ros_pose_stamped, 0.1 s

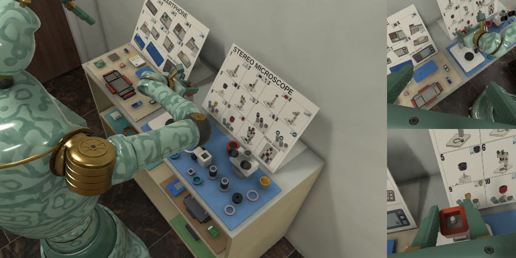R 603 -83 183, 79 -20 -57, -24 -97 0, 36. L 453 175 496, 40 -46 -79, -85 -50 -14, 110. Base. Camera -123 -657 1139, 48 37 -80, 61 -79 0
right_pose: {position: {x: 0.6033, y: -0.0830, z: 0.1827}, orientation: {x: 0.881, y: -0.106, z: 0.458, w: 0.056}}
right_gripper: {position: 0.0357}
left_pose: {position: {x: 0.4531, y: 0.1750, z: 0.4963}, orientation: {x: 0.812, y: -0.488, z: 0.305, w: 0.098}}
left_gripper: {position: 0.1100}
base: {forward: 0.0000, left: 0.0000, turn_left: 0.000}

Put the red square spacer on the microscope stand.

right_pose: {position: {x: 0.6037, y: -0.0829, z: 0.1732}, orientation: {x: 0.881, y: -0.106, z: 0.458, w: 0.055}}
right_gripper: {position: 0.0000}
left_pose: {position: {x: 0.4531, y: 0.1750, z: 0.4963}, orientation: {x: 0.812, y: -0.489, z: 0.304, w: 0.097}}
